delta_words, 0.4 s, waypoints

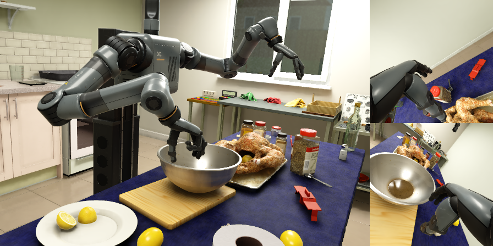R 21 302 886, 5 100 5, 87 -7 50, 62, tips 17 8 124, 27 86 125, 6 86 124, -13 40 67. L 428 64 1308, 0 100 0, -90 0 43, 96, tips 17 13 122, 29 -106 123, 6 -107 125, -18 -107 121. Base. Camera 509, 1 22 97, 100 -6 0

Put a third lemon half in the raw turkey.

R left 150 down 45 near 51 tipnear 1 cw 9 tipleft 2 close 1t500500500i500500501r500500500 L right 0
